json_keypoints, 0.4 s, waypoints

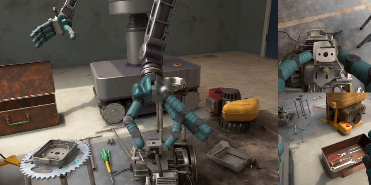R 522 -92 478, 24 87 -43, 96 -28 -4, 202, tips 0 -119 232, 37 116 235, 0 116 235, -37 116 235. L 196 821 192, 22 69 -69, 95 -30 0, 63, tips 0 47 232, 37 -164 207, 0 -44 235, -37 -164 207. Camera 401 1427 566, -24 -92 -31, -96 27 -5
{"right": {"points": [493.6, -196.2, 529.8, 416.2, -60.5, 482.1, 628.6, -123.4, 473.6], "thumb": [0.0, -119.0, 232.1], "index": [36.8, 116.3, 234.7], "middle": [0.0, 116.3, 234.7], "ring": [-36.8, 116.3, 234.7]}, "left": {"points": [169.3, 738.4, 275.1, 235.5, 808.7, 192.5, 155.9, 833.7, 192.2], "thumb": [0.0, 47.3, 232.1], "index": [36.8, -164.3, 206.6], "middle": [0.0, -44.4, 234.6], "ring": [-36.8, -164.1, 206.6]}}

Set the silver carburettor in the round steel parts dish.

{"right": {"points": [493.6, -196.4, 529.7, 416.2, -60.6, 482.2, 628.6, -123.5, 473.6]}, "left": {"points": [170.1, 740.4, 272.4, 236.6, 810.8, 190.0, 156.9, 835.8, 189.5], "thumb": [0.0, 47.3, 232.2], "index": [36.9, -164.7, 206.4], "middle": [0.0, -44.8, 234.9], "ring": [-36.9, -164.2, 206.5]}}
